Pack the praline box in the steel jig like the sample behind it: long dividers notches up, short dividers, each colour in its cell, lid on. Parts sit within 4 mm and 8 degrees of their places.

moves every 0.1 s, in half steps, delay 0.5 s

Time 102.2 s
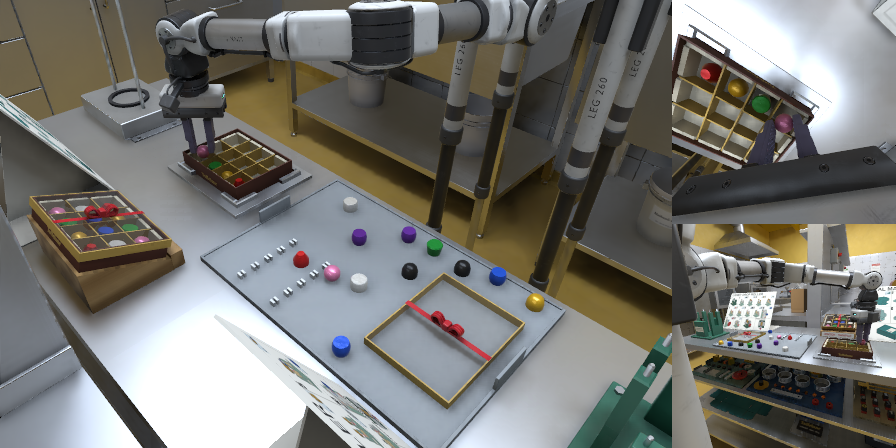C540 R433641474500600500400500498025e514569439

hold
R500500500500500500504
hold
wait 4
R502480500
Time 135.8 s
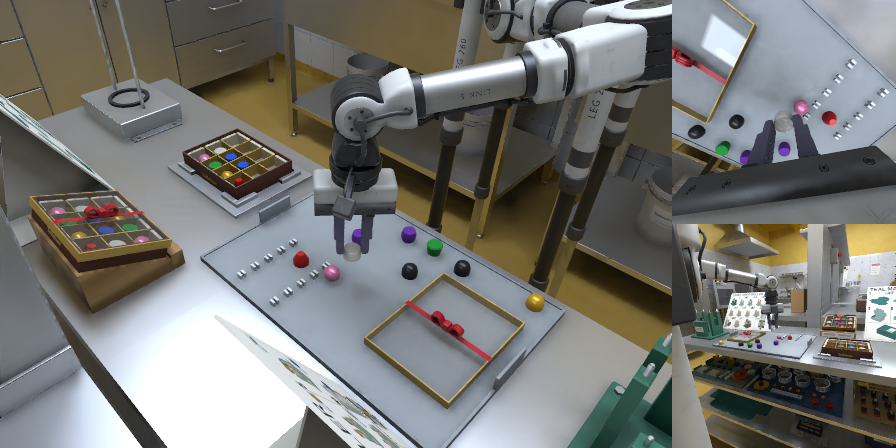C540 R504632400500600500400500494026e592558410

R435500597500502500500e417492512
R435500597e414494516
R433500596500502500500e413498520
R433500594e411502525
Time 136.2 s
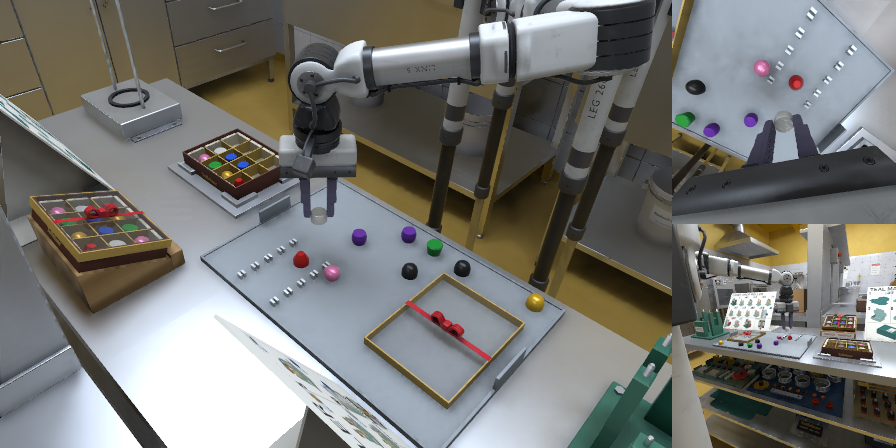C540 R490632420500600500400500495026e578557410

R435500595500502500500
R438504591
R449524573502502502500
R465544549
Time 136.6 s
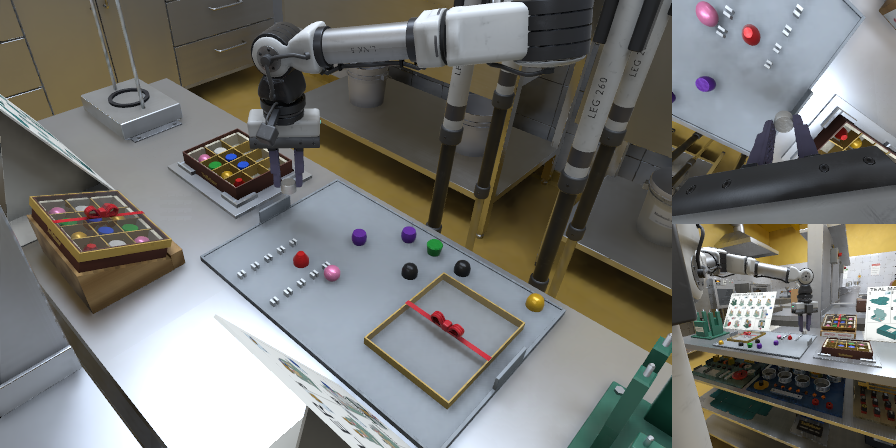C540 R476632440500600500400500496026e559556413

R484546524
R495534507500500500500
R500520500
R500510498
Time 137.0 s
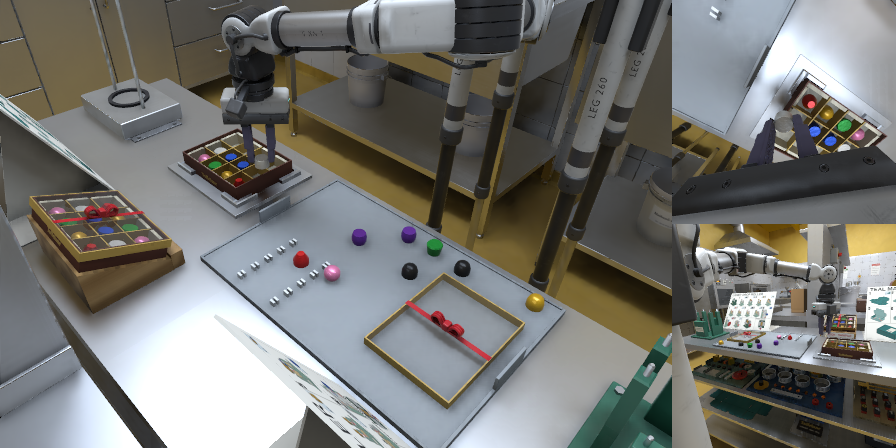C540 R463634458500600500400500497026e542557419

hold
hold
hold
hold
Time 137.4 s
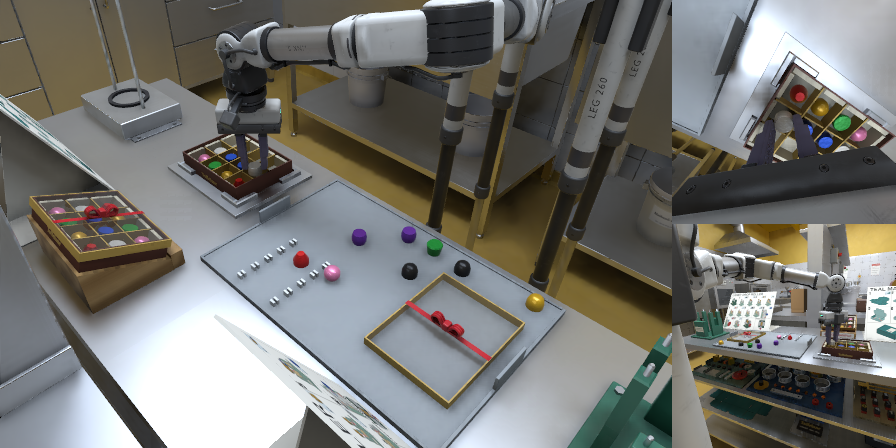C540 R461641461500600500400500498026e538562420

hold
R500500500500500500505
hold
hold
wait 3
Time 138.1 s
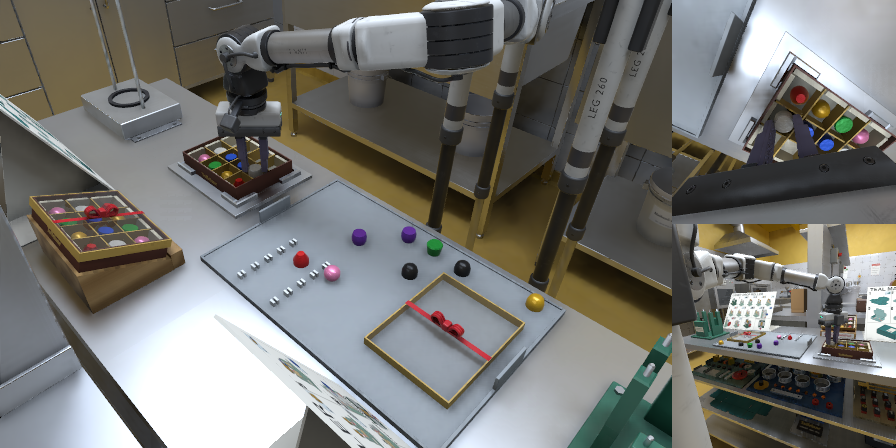C540 R461642461500600500400500498026e538562420

R502480500
R505462495500498500506
R518458468500490500500
R534470441500480500500
R546484419500472500500
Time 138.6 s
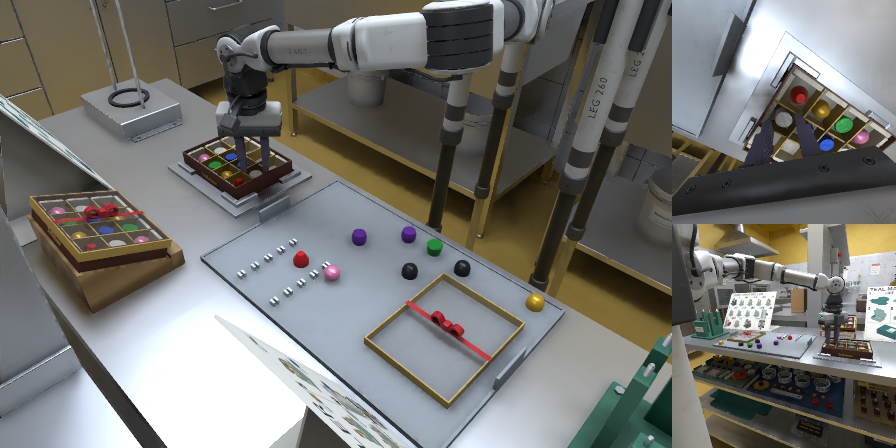C540 R461642461500600500400500498031e538562420

R551494413500470500500
R552500409500468500500
R552500409500468500500
R552500409500468498500
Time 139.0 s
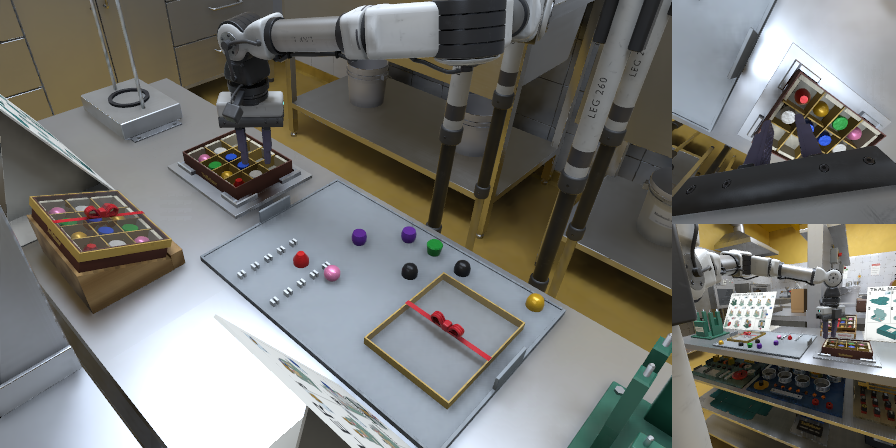C540 R464634455500600500400500490037e545558418

R552500409500468498500
R552500409500470500500
R552500409500470500500
R552500409498468500500
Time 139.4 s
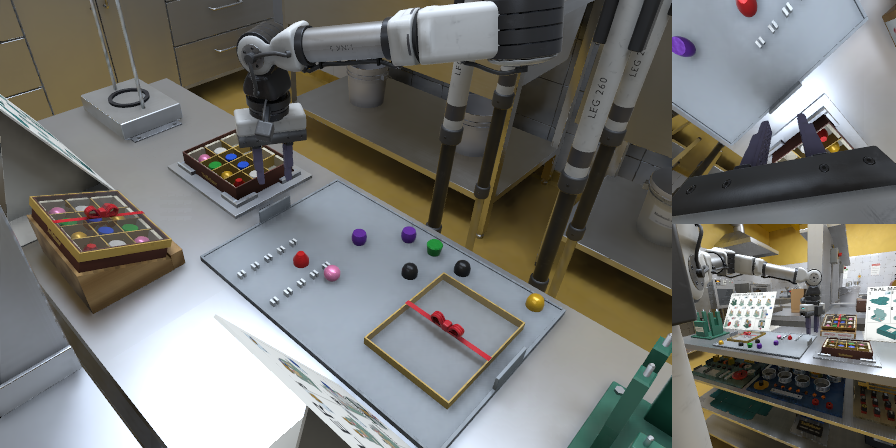C540 R475634436499600500405499468037e560556412

R550502409498468500500
R549508415500470500500
R543518424500474500500
R529528450500482500500
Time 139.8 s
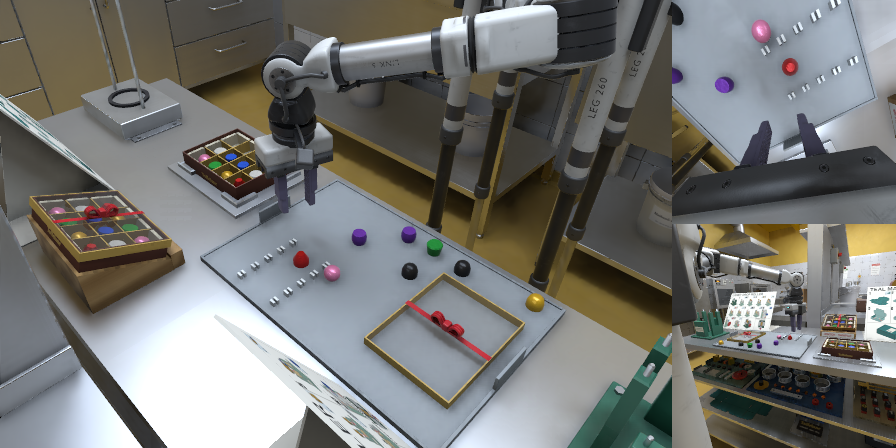C540 R487634417500600500415500448037e574555410

R512532478
R503524494
R500510498
hold
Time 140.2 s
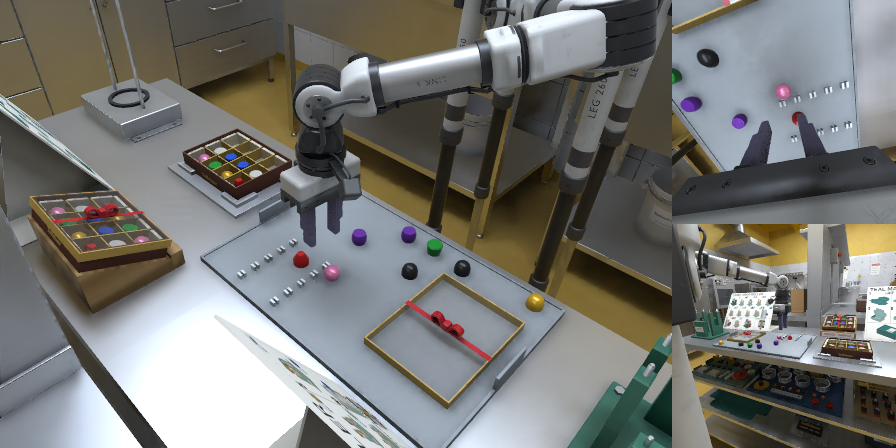C540 R497635399500600500428500430037e584556409

R500500500
hold
hold
hold
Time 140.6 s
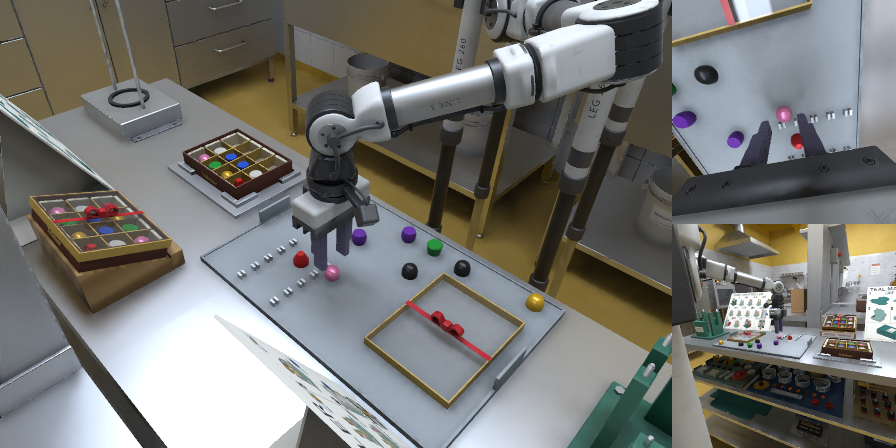C540 R499640396500600500431500428037e585559409

R500514500500500500497
R500526500
R500532500
R500528500
R500516500
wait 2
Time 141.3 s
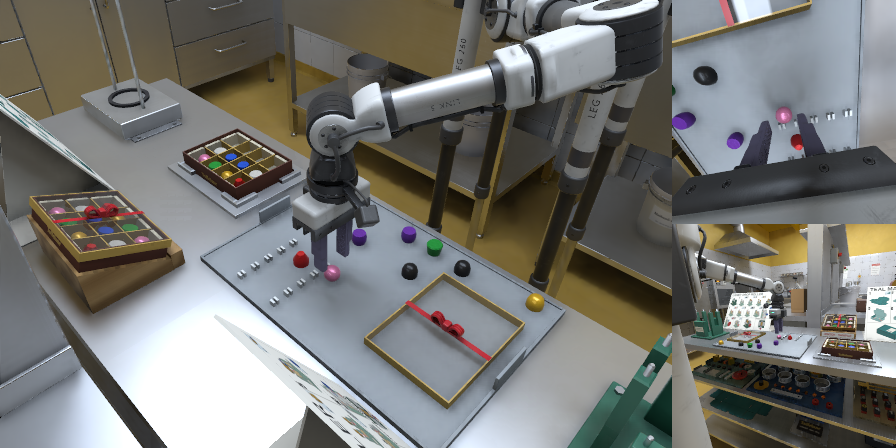C540 R499643396500600500431500428037e585560409

R500500502500500500497
hold
R500500500500500500497
hold
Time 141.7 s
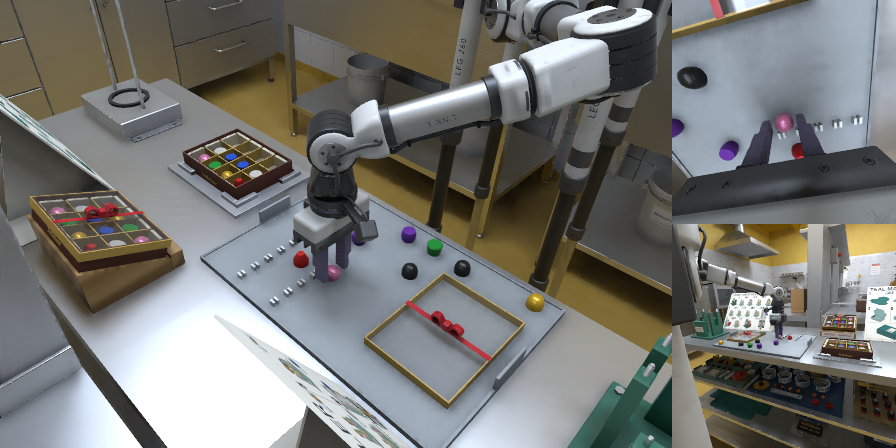C540 R499646396500600500431500428034e584562408

R500500500500500500497
hold
R500500500500500500497
hold
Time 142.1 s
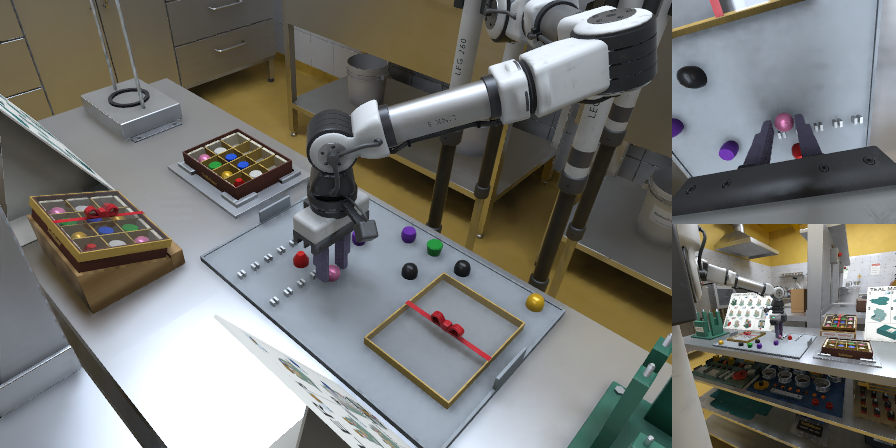C540 R499646397500600500431500428028e584562408

hold
hold
R500480500
R500456502
R493432517500504500500
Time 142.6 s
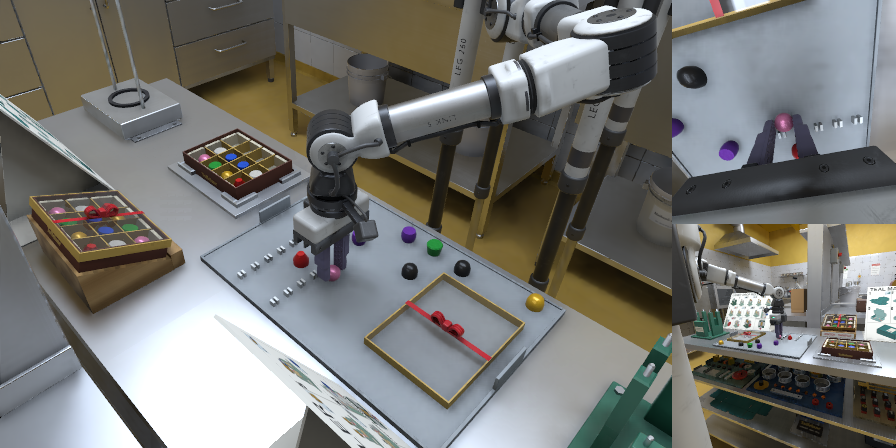C540 R499646396500600500431500428025e584562408

R485426538500512500500
R471448566500522500500
R463480589500528498500
R457498600500530498500
R456500602500532500500
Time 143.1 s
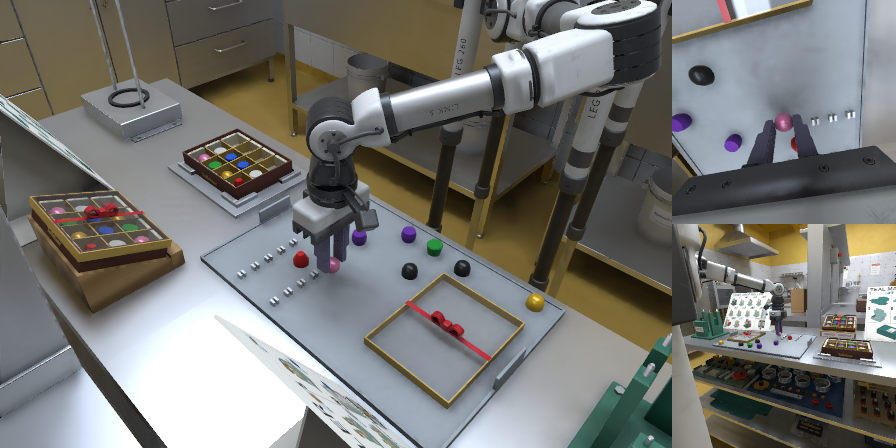C540 R498638398500600500430500429025e585558409

R458500602500532500500
R458500602500532500500
R457500600502532500500
R456500602502532500500
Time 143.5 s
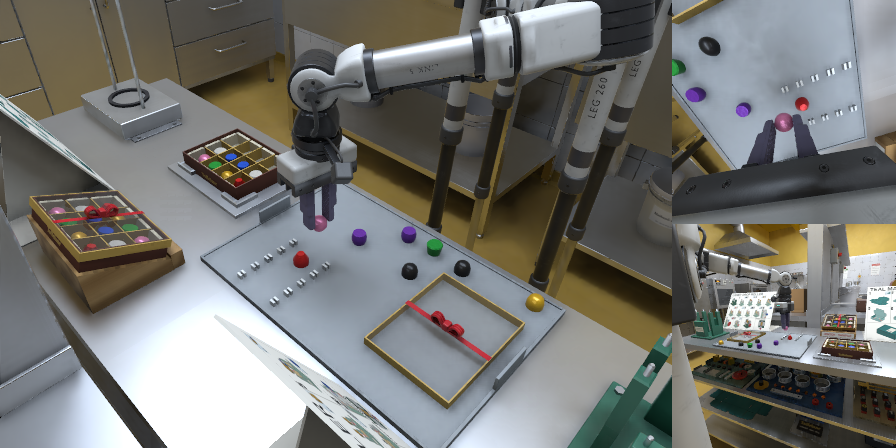C540 R491632414500600500418500443025e579554410

R456500602500532500500
R456500602500532500500e423498523
R459500601500532500500
R460506595500530500500
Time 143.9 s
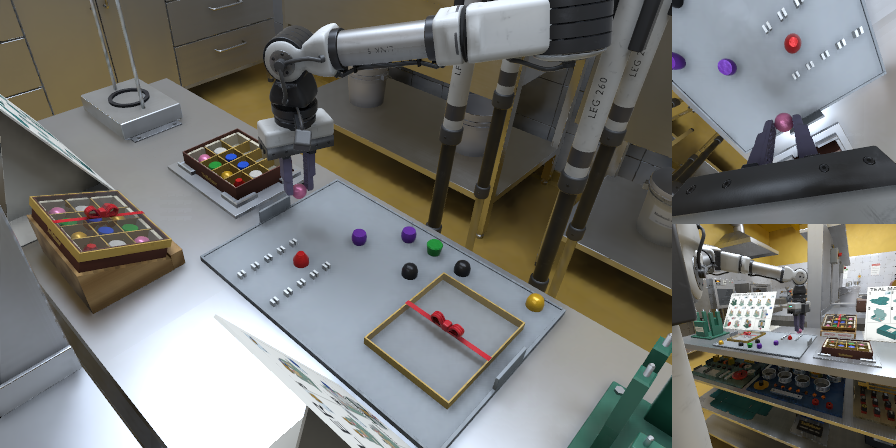C540 R482632436500600500407500464025e566554412

R470526572502522500500
R482546546502514500500
R493546519
R497534506500502502500
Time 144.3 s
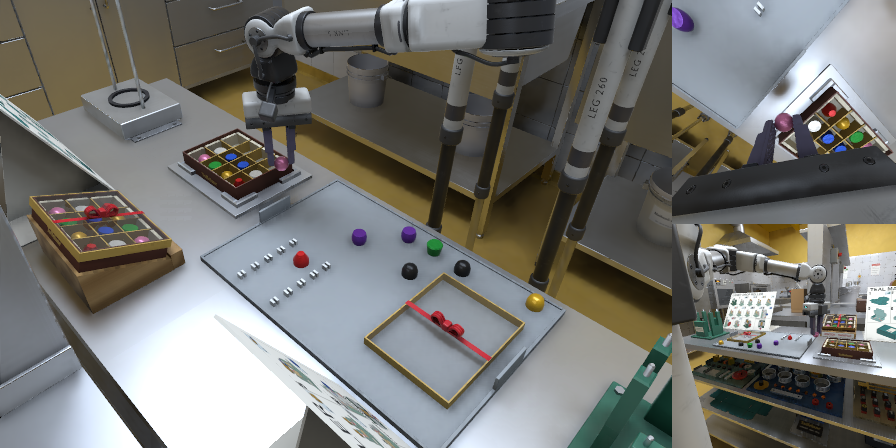C540 R472632457500600499401500486025e550554416

R500518498
R500508500
hold
hold
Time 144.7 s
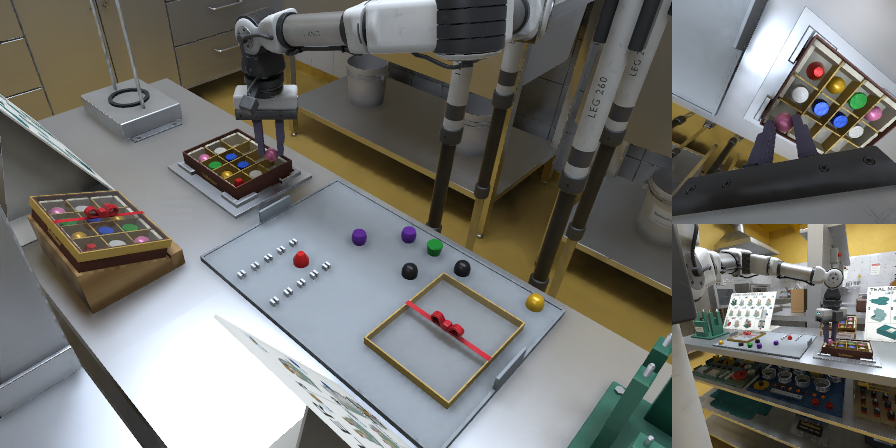C540 R468639468500600500400500498025e540558420

hold
hold
hold
R500500500500500500505
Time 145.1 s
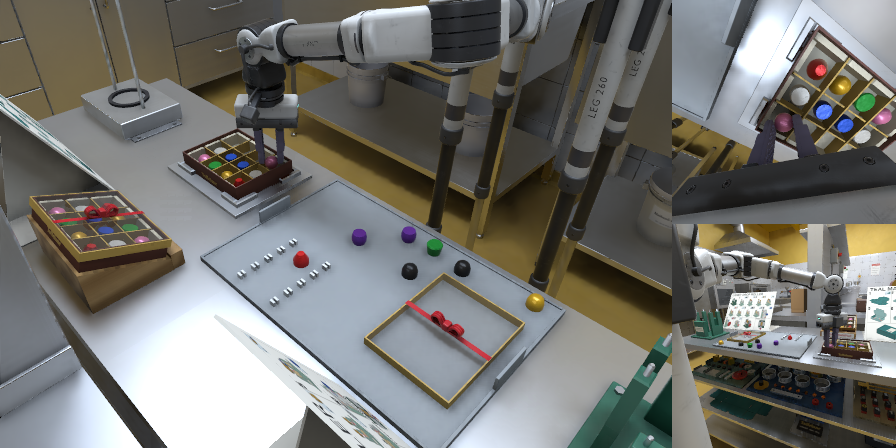C540 R468641468500600500400500498025e540560420

hold
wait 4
R500480498
R507460493500500500507
R533458473
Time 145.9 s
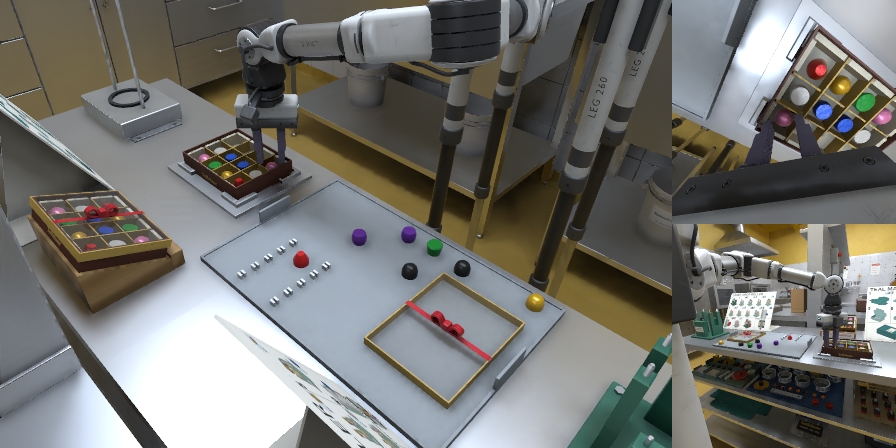C540 R468642468500600500400500498030e540560420

R563470452
R579486438
R586496433
R588500434
R588500434
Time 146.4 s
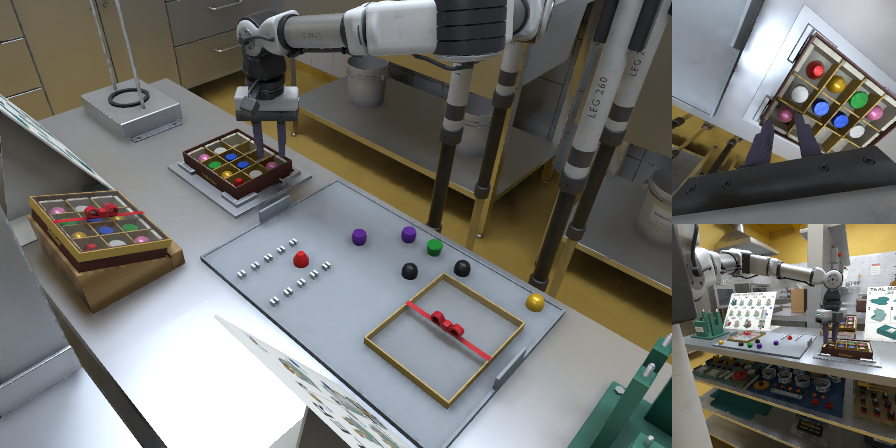C540 R470635466500600500400500498030e544556418

R587500431
R587500431
R587500431
R586500433
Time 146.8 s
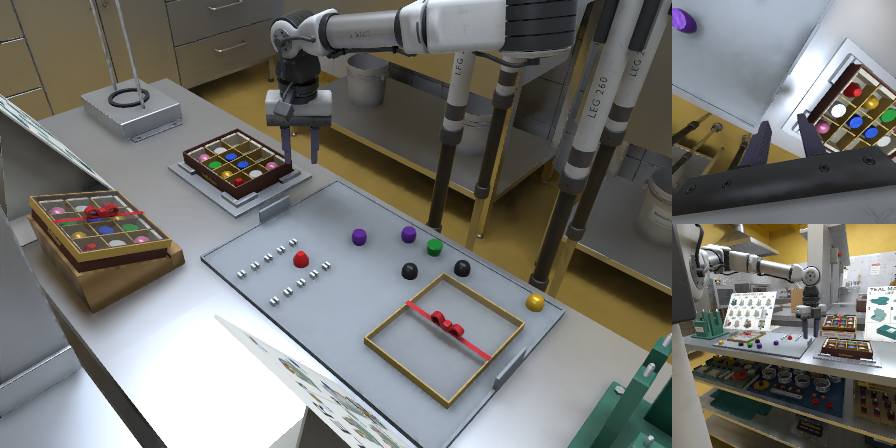C540 R488634453499600500400499498037e566553412

R586500433
R589500432
R589500432
R586502433
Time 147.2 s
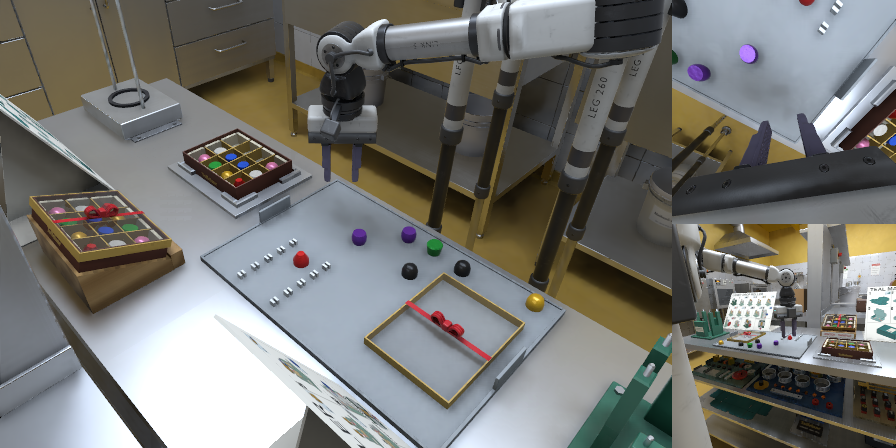C540 R507634438499600500400499498037e589552411

R582508435
R575516440
R551526460
R525534482
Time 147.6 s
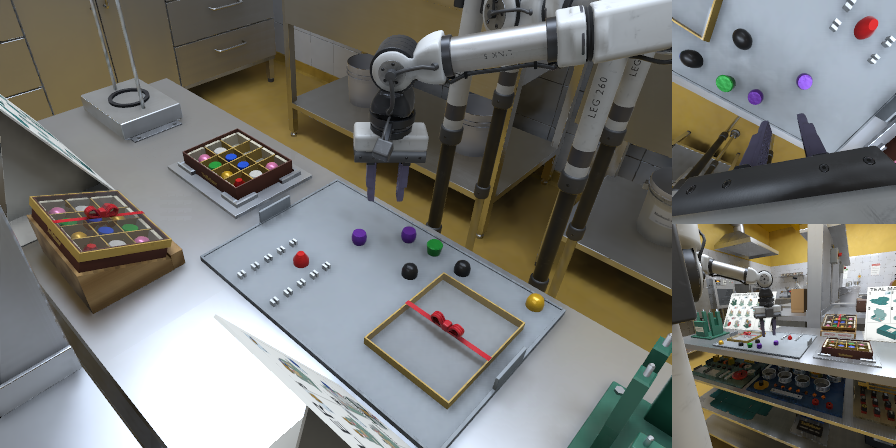C540 R525634424499600500400499498037e612552416

R507526495
R500512498
hold
hold
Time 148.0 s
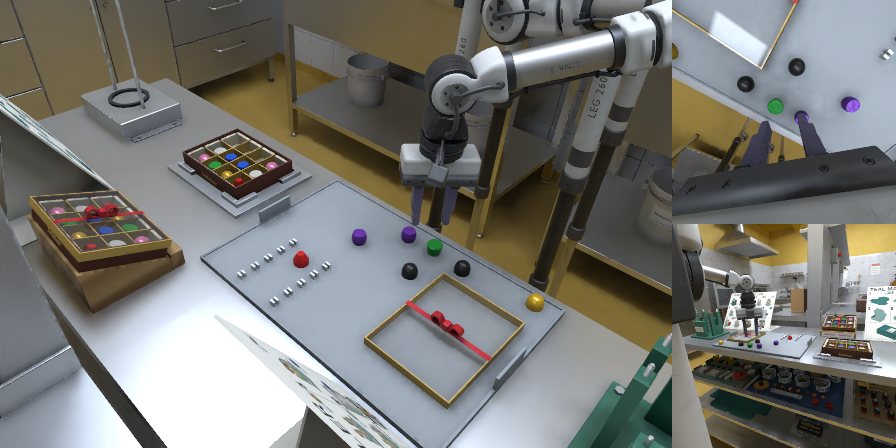C540 R541638413500600500400500498037e627554422

hold
hold
hold
R500512500500500500497
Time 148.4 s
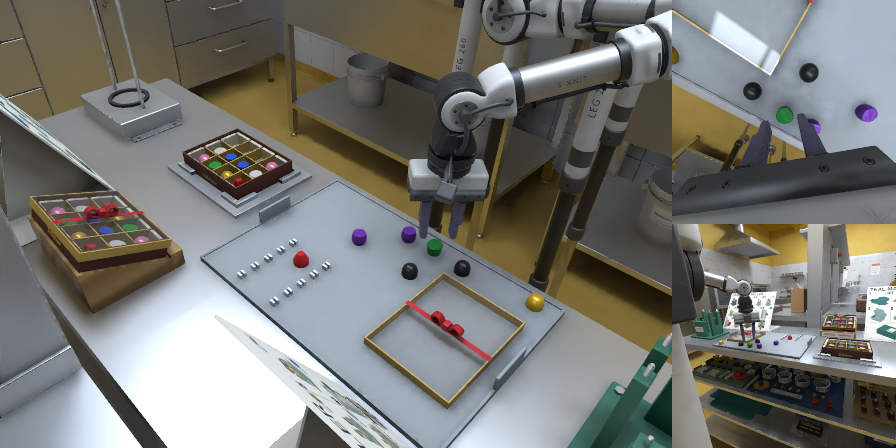C540 R541640412500600500400500498037e627556422

R498522500
R498526500
R500524500
R500514500
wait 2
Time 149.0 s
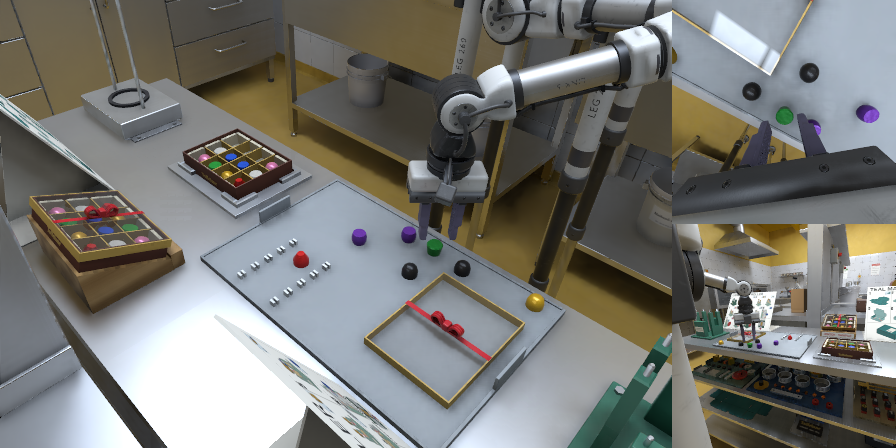C540 R541642412500600500400500498034e627557421

R500500500500500500497
hold
hold
hold
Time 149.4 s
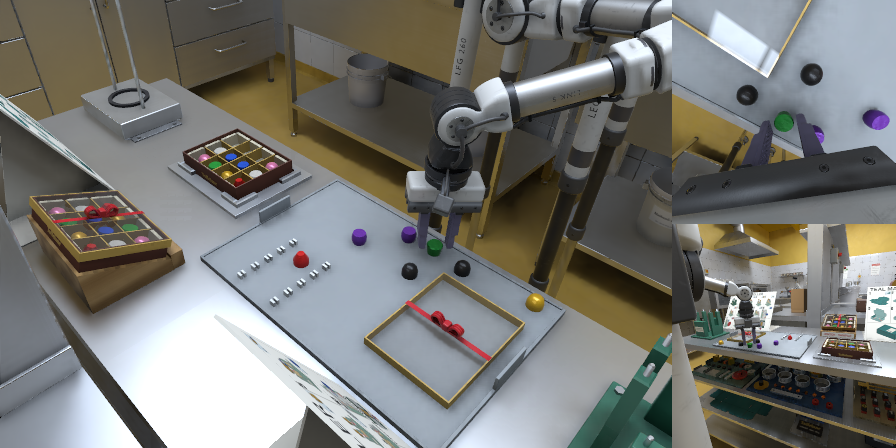C540 R541645412500600500400500498034e626559420

R500500500500500500497
hold
R500500500500500500497
hold
R500500500500500500497
hold
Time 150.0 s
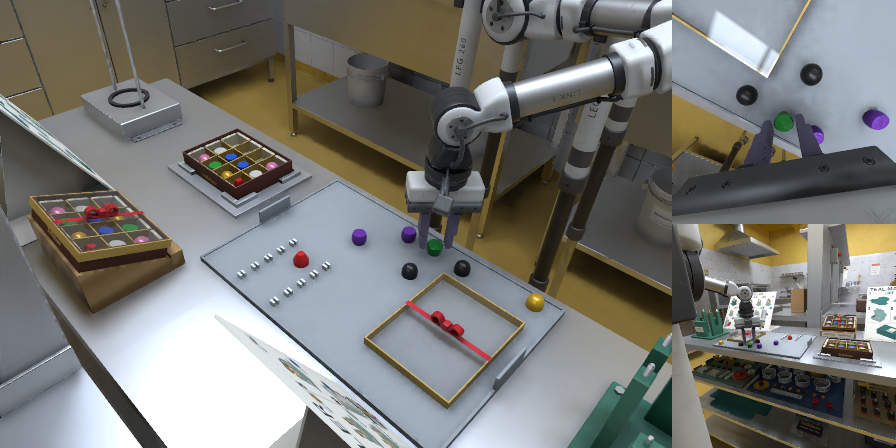C540 R541646412500600500400500498028e626559420

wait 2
R500478500
R498454502
R486434512
R467428527
R441450547
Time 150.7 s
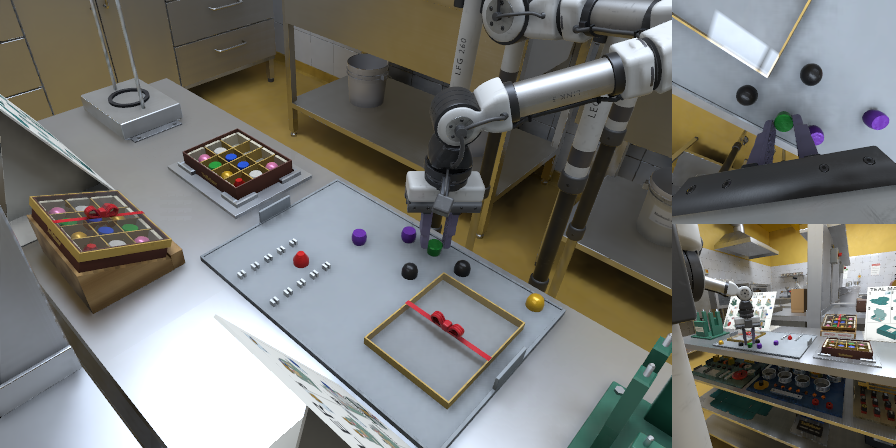C540 R541646412500600500400500498026e626559420

R421480562
R411498568
R413500569
R413500569
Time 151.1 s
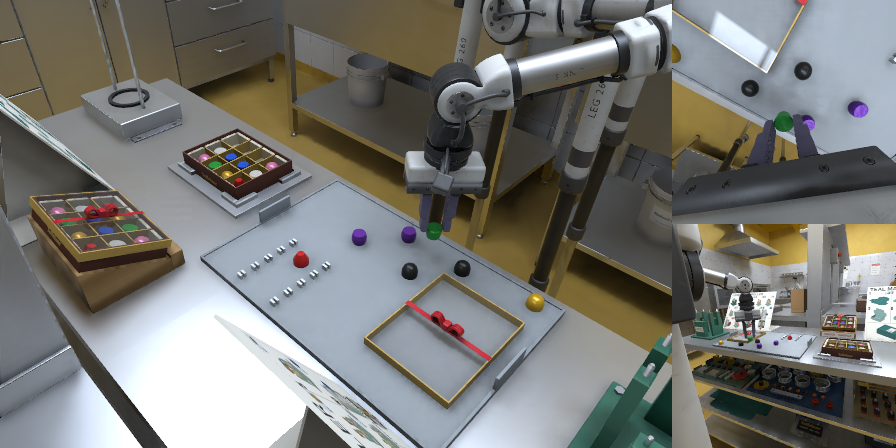C540 R538633415500600499400500498026e625552422

R413500569
R411500570
R413500570
R413500570
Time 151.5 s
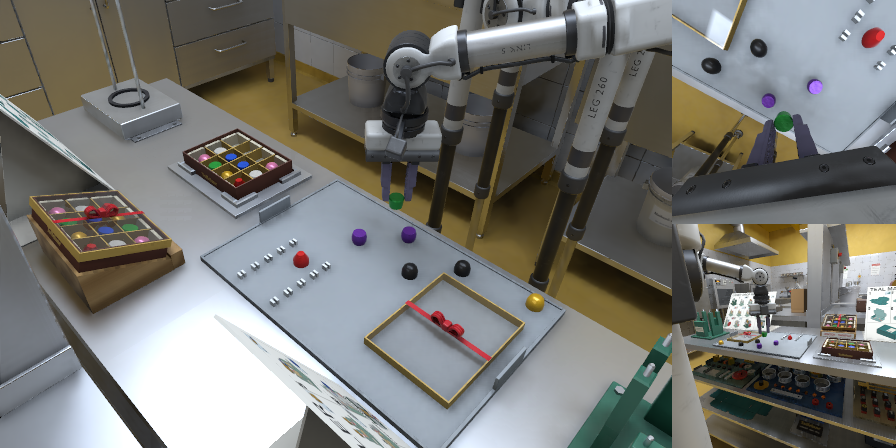C540 R520631428500600499400500498026e606550415

R413500569
R413500569
R413500569
R413500569
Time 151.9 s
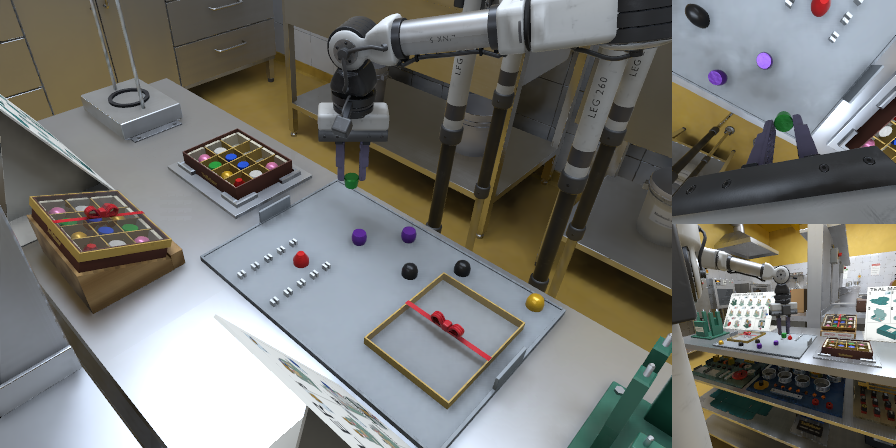C540 R502631443500600499400500498026e583550411

R413500569
R413502569
R418508565
R439528549
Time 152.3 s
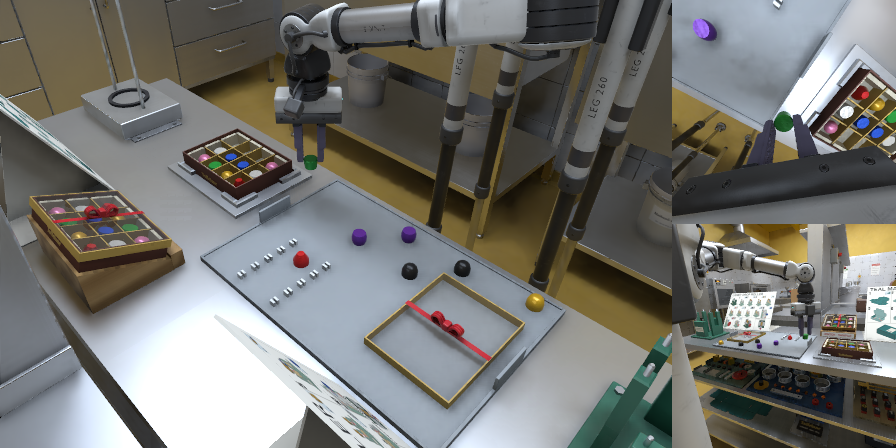C540 R483631457500600500400500498026e559551414

R467548527
R487550508
R496536501
R500518500
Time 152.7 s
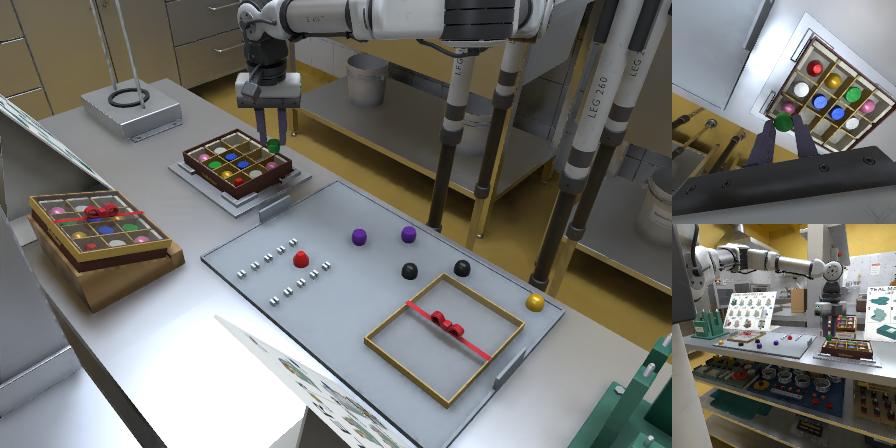C540 R465631471500600500400500498026e538554422

R502508500
hold
hold
hold
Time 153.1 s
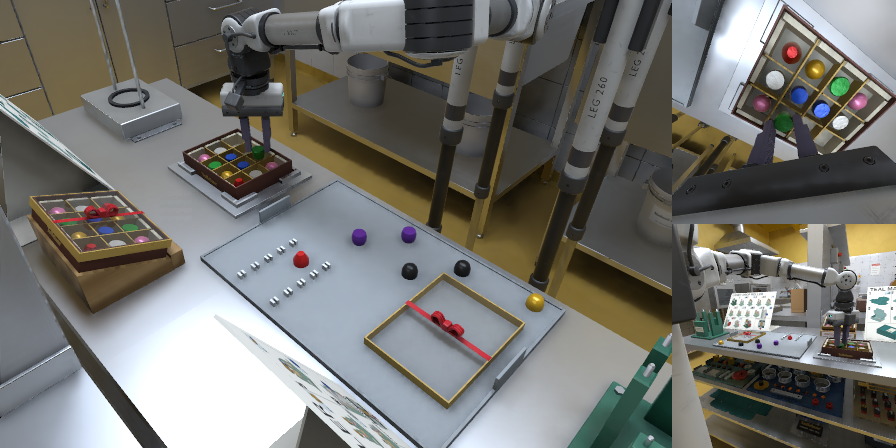C540 R460640474500600500400500498026e532560425

hold
hold
R500500500500500500505
hold
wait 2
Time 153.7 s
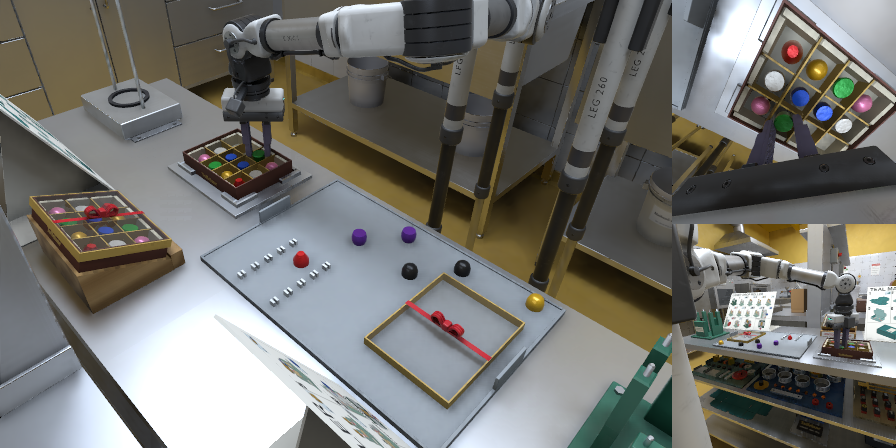C540 R461642474500600500400500498026e532560424

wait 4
R502478500
R507456493500500500507
R535456471
R566472446
R583488431
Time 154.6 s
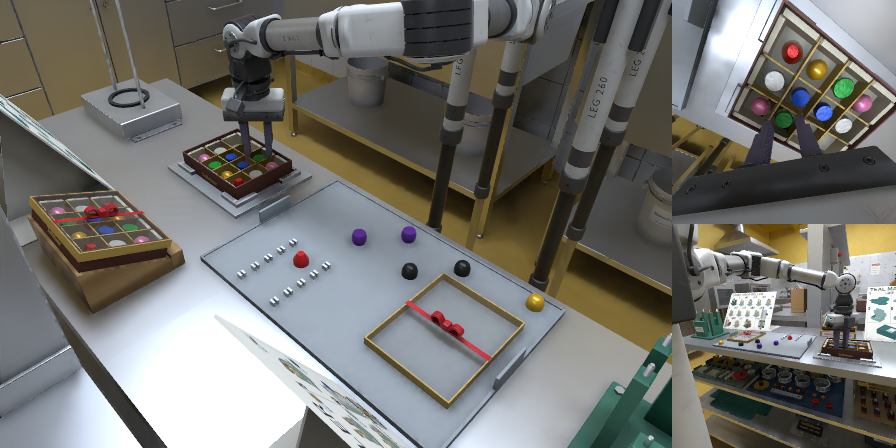C540 R461642474500600500400500498031e532560424

R588496426e604482459
R590500426e607482465
R590500426
R590500426
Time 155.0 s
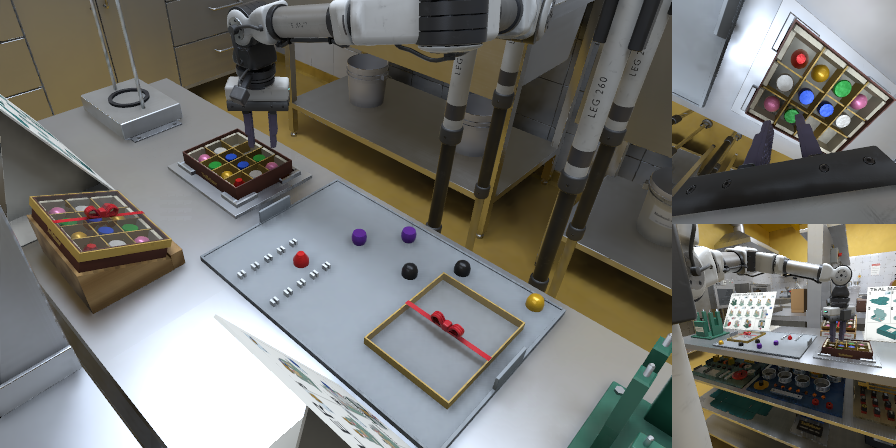C540 R468634469499600500400499498038e541555420

R590500426
R589500428
R589500428
R590502426
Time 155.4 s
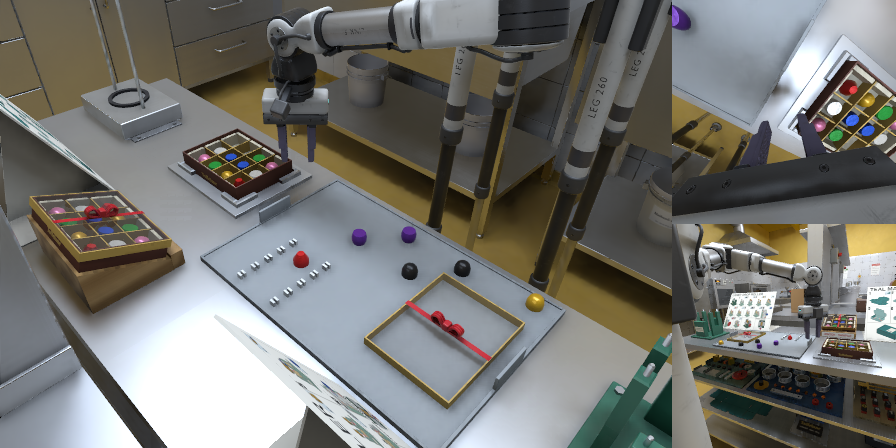C540 R486633454499600500400499498038e564551413

R588502426
R588500426
R589500428
R589500428
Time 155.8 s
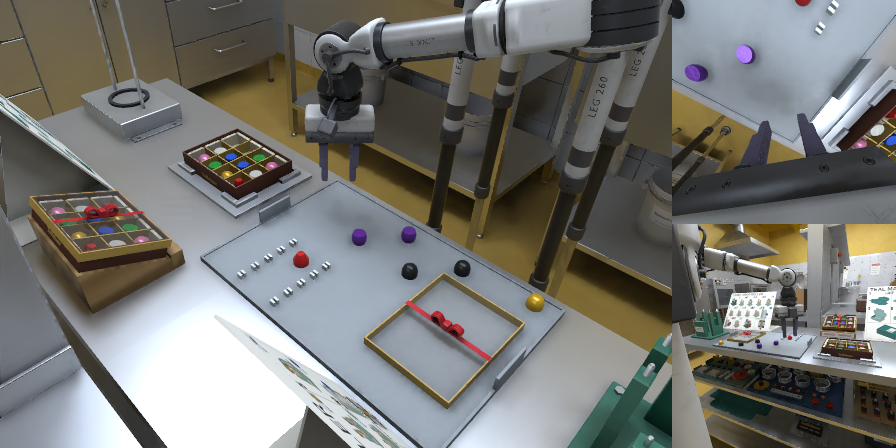C540 R506633438499600500400499498038e588550411

R590500426
R588500426
R589500428
R590500426
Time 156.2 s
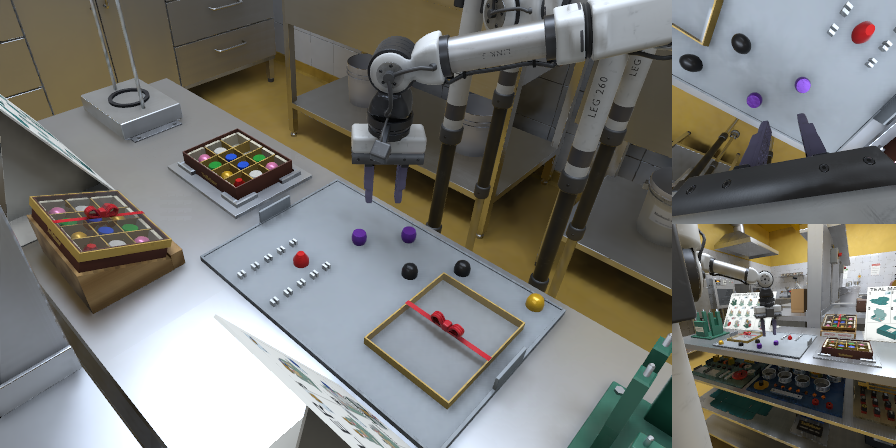C540 R524634423499600500400499498038e611550416

R590500426
R588500426
R587502428
R587506430
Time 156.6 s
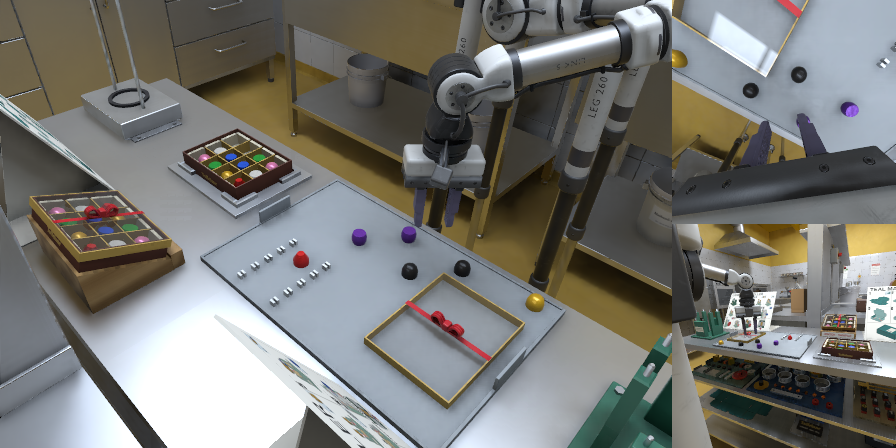C540 R543634408500600500400500498038e629552424

R580514434
R554526454
R526534478
R507526493
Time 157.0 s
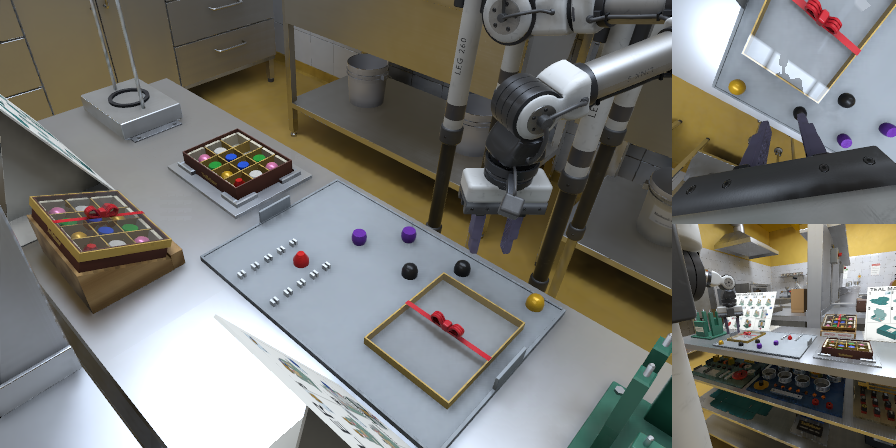C540 R562634393500600500400500498038e640554432

R500512498
hold
hold
hold
